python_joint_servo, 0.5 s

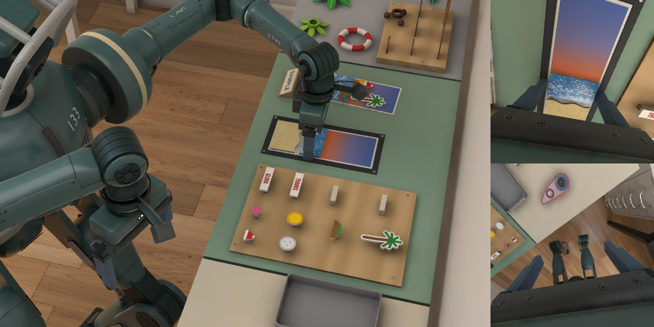R joints 138 24 -105 88 -47 98 -119, 407 -87 259, 0 0 -100, 0 -100 0, 110. L joints -26 89 30 108 -89 94 -140, 358 467 8, -1 0 -100, 38 -93 0, 88. Torso joints 251. Base. Camera 972 -547 1234, -41 53 -74, 80 60 -2
right.servo_j([2.402, 0.418, -1.838, 1.529, -0.827, 1.712, -2.082])
right.gripper.move(0.110)
left.servo_j([-0.454, 1.556, 0.517, 1.887, -1.561, 1.640, -2.444])
left.gripper.move(0.088)
torso.move(0.251)
base.move(0.000, 0.000, 0.000)

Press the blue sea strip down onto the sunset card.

left.servo_j([-0.445, 1.568, 0.523, 1.882, -1.546, 1.651, -2.444])
